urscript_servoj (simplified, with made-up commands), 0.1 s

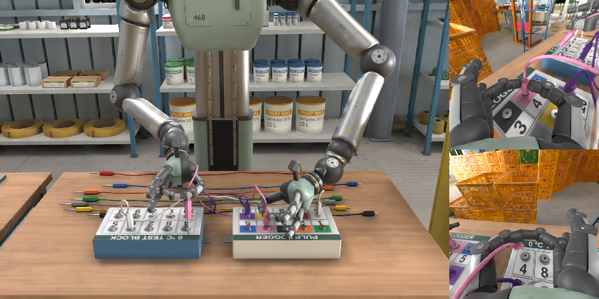R joints -1 18 -43 97 30 -15 103, 594 -73 146, 96 18 -23, 19 -98 1, 0, tips 0 -7 127, 23 78 145, 0 3 129, -23 78 145. L joints 44 45 -103 76 31 18 147, 590 129 93, 62 -75 -24, -78 -61 -10, 7, tips 0 15 128, 23 -77 146, 0 -10 132, -23 -78 145. Torso joints 881. Base. Camera 1563 67 671, -92 -3 -38, -3 100 -2
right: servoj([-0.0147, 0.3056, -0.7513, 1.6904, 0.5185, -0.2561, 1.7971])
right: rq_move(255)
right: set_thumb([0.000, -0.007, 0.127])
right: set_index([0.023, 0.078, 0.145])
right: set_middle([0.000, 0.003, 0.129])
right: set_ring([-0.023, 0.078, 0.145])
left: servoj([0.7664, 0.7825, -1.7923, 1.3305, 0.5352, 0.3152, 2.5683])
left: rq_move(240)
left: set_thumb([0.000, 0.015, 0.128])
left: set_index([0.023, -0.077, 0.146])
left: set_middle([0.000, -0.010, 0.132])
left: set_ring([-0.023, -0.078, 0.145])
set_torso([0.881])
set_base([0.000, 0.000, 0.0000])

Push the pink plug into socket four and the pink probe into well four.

right: servoj([-0.0138, 0.3047, -0.7514, 1.6893, 0.5183, -0.2568, 1.7969])
right: set_thumb([0.000, 0.012, 0.112])
right: set_index([0.023, 0.077, 0.145])
right: set_middle([0.000, -0.027, 0.100])
right: set_ring([-0.023, 0.077, 0.145])
left: servoj([0.7607, 0.7794, -1.7905, 1.3147, 0.5362, 0.3237, 2.5691])
left: rq_move(255)
left: set_thumb([0.000, -0.006, 0.111])
left: set_index([0.023, -0.077, 0.145])
left: set_middle([0.000, 0.022, 0.101])
left: set_ring([-0.023, -0.077, 0.145])
